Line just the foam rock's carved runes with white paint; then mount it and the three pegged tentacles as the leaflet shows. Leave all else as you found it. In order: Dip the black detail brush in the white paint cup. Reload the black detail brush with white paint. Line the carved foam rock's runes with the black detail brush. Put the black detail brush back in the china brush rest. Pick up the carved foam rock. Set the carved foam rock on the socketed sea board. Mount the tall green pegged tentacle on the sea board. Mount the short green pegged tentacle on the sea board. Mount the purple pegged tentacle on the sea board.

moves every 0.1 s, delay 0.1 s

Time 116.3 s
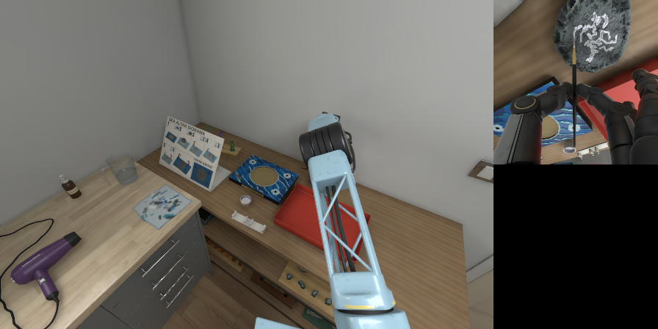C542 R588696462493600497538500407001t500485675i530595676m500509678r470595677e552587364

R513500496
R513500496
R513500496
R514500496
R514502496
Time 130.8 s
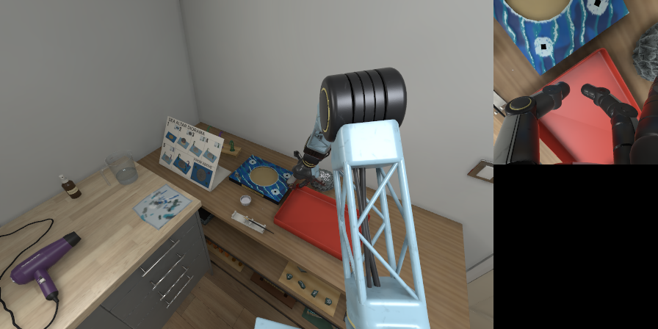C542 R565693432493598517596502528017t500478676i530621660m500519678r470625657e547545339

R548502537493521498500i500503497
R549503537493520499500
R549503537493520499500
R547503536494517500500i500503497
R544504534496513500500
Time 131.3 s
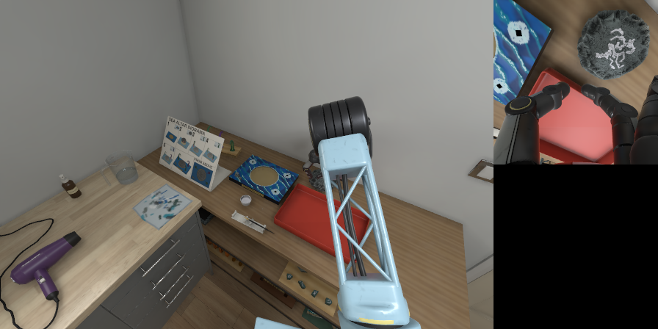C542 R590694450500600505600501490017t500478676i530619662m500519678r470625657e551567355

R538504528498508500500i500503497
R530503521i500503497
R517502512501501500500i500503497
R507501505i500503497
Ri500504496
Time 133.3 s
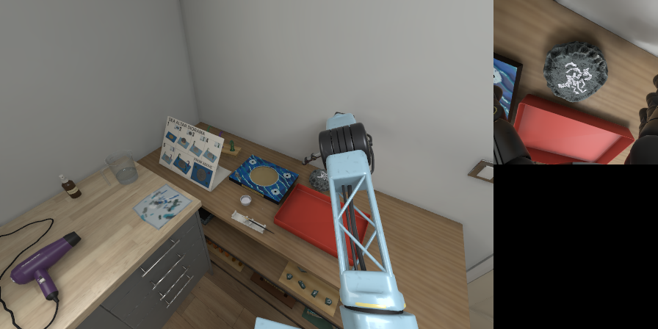C542 R607696463500600500597500477152t500381656i530617661m500619660r470618660e564587363

R500526500t500509508i500491506m500491505r500491506
R500530500t500511509i500489507m500489507r500489507
R500530499t500512509i500489508m500489507r500489507
R500526500t500513509i500489507m500490507r500491506
R500518500t500513508i500489507m500490507r500491506
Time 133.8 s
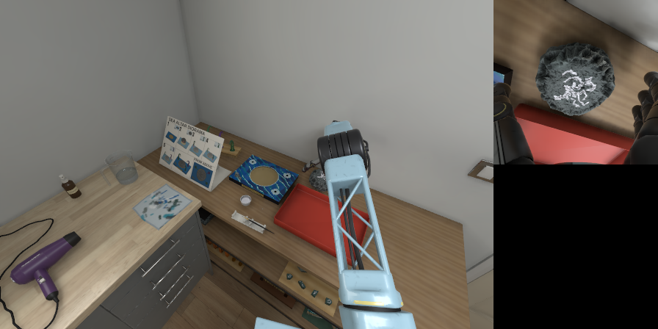C542 R607708463500600500597500477152t500391665i530606668m500607667r470607667e565594366

R499511500t500511507i500489507m500489507r500490507
R499504500t500510506i500490506m500488507r500489507
Rt500505503i500497501m500499501r500494503
Rt500502501i500499500m500498501r500498501
Rt500498499i500501500r500499501
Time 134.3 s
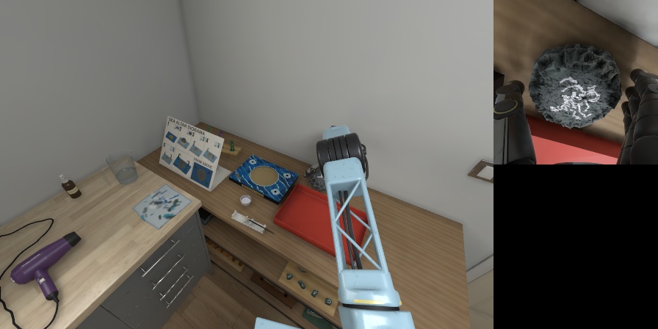C542 R607714463500600500597500477152t500406675i530592677m500593677r470594676e565597366

Rt500501501i500496502m500495502r500497502
Rt500503501i500497502r500495502
Rt500505501i500496501r500494501
Rt500505501i500496501m500496501
Rt500502500i500495500m500494500r500495500
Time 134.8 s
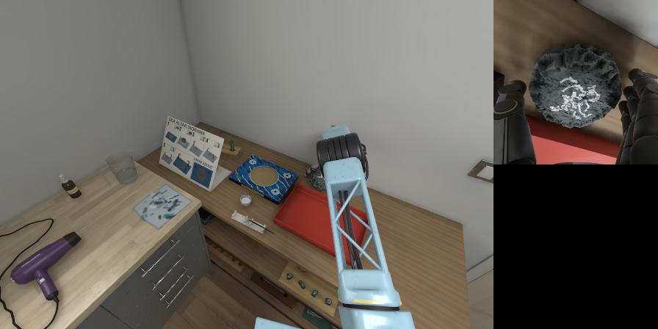C542 R607714463500600500597500477152t500408676i530590678m500590678r470589678e565597366

Rt500502500i500495500r500495500
Rt500504500i500496500m500495500r500495500
Rt500504500i500496500m500495500r500496500
Rt500504500i500496500m500495500r500496500
Rt500504500i500496500m500495500r500496500
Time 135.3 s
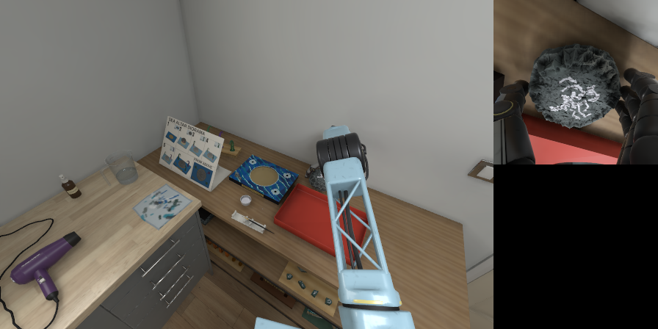C542 R607714463500600500597500477145t500414676i530582678m500582678r470581678e565596366

Rt500499500i500496500m500501500r500496500
Ri500496500r500496500
Ri500496500r500496500
Ri500496500r500496500
Ri500496500m500499500r500496500
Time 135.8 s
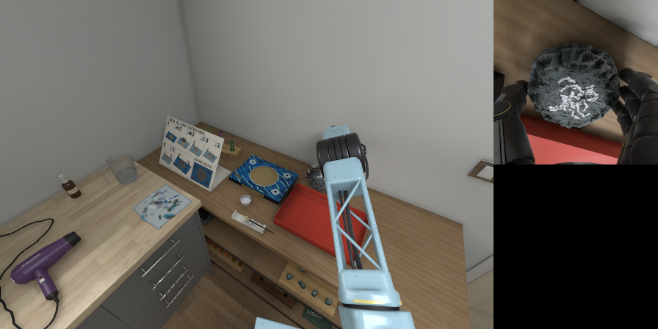C542 R607714463500600500597500477145t500413676i530575679m500582678r470575678e565597366

Rr500496500
Ri500496500r500496500
Rr500496500
Ri500501500r500496500
Rt500504500i500501500m500499500r500501500
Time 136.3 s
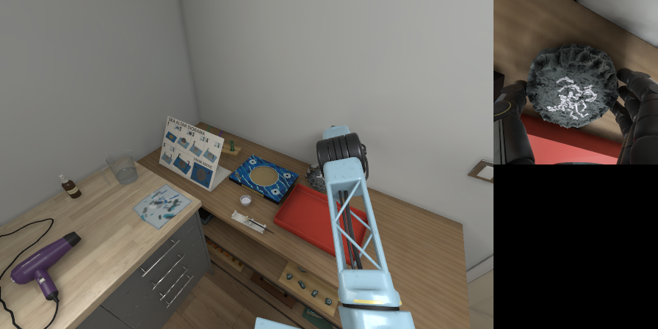C542 R607714463500600500597500477145t500412676i530571678m500581678r470570678e565597366

Rt500508501i500499500m500497501r500499500
Rt500511502i500496500m500496501r500497500
Rt500511503i500494501m500495502r500493501
Rm500495501
Rt500511502i500492501m500493501r500492501
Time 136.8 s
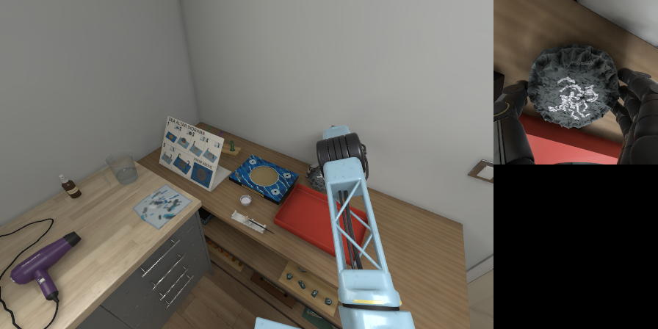C542 R607714463500600500597500477141t500415676i530572678m500580678r470570678e565597366

Rm500494501
hold
hold
R500494500
R500486500
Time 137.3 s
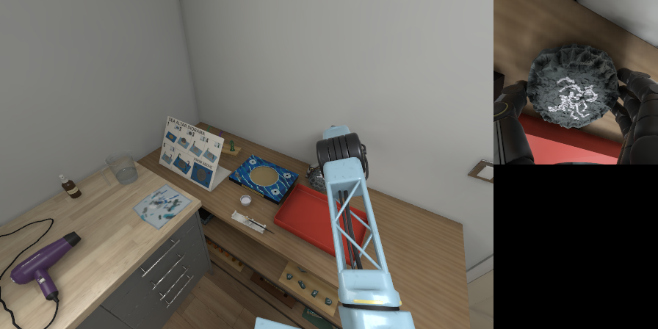C542 R607714463500600500597500477140t500415675i530571678m500579678r470569678e565597366

R499472500500498500500
R496464500500494500500
R489467501500486500500
R480478501500479500500e489485496
R474488502499474500500
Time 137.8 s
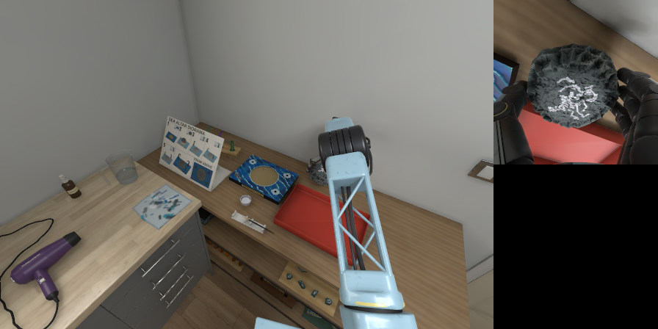C542 R605701464500600501599500486140t500415675i530571678m500579678r470569678e564588364

R471493502499473500500
R471496502500472500500
R471497502500472500500
R471498502500472500500
R470499502500473501500
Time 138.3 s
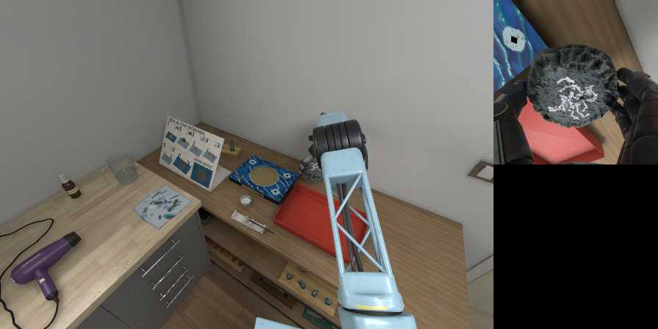C542 R591697465500600500594500534140t500415675i530571678m500579678r470569678e558584363

R470499502500473501500
R471498502500472500500t500513503i500494501m500496501
R470499502500472500500
R470499502500473500500
R471500502500473500500
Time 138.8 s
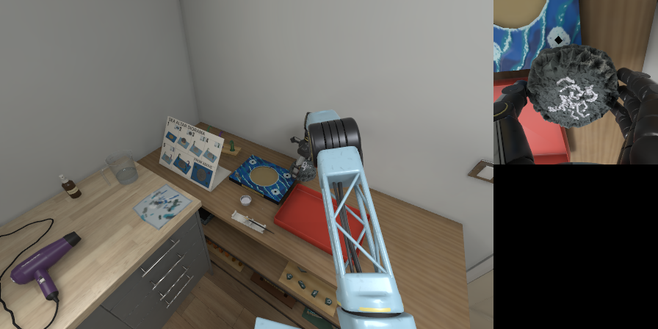C542 R577696466500600500569500572140t500415675i530571678m500579678r470570678e554581362

R470500502500472501500
R470501502499472501500
R471501502500472500500
R470501502500473500500
R470500502500473500500
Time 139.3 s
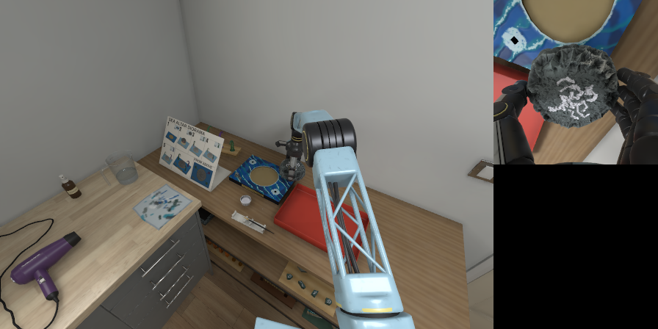C542 R562697467500600499526501597140t500415675i530571678m500579678r470570678e550581362

R471501502500472500500
R470501502500472501500
R470501502500473501500
R471501502500473500500
R470502502500472500500
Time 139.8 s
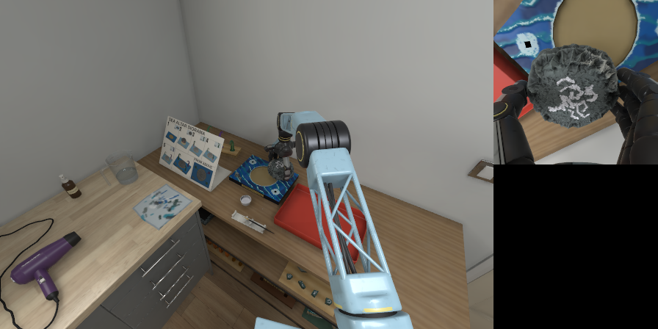C542 R545697468500600500471500596140t500415675i530571678m500579678r470570678e547583362

R470502502500472500500
R471503501500472500500e489507502
R472503502500473501500e489508502
R476502502500478501500e491507501
R483502501500485500500e495505501
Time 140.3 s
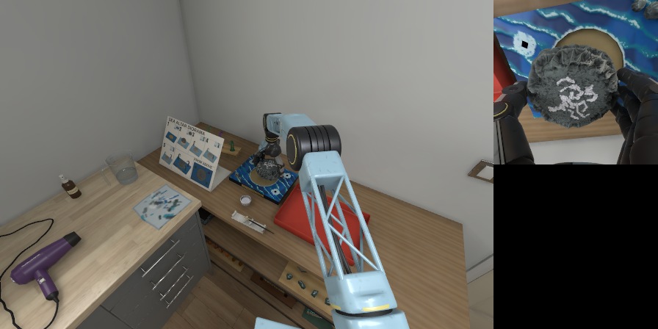C542 R529699470500600500428500570140t500415675i530571678m500579678r470570678e542586363

R492501500500492500500e498503501
hold
R501500500
hold
R500500500
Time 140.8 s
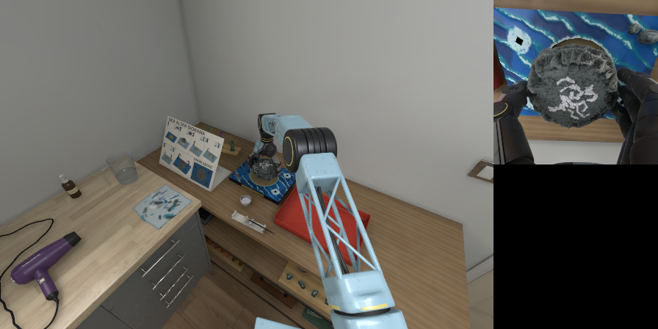C542 R525699470500600499419500558140t500415675i530571678m500579678r470570678e540588363

R499504501
R499508502
R499512502
R499512502500499500500
R500510501
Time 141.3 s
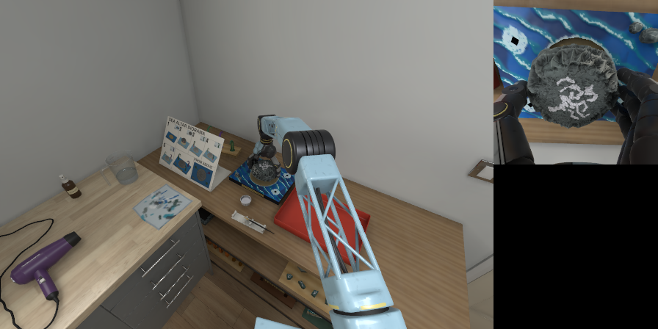C542 R525702471500600499419501558140t500415675i530571678m500579678r470570678e540591364

R500508500
hold
R500501500
hold
hold
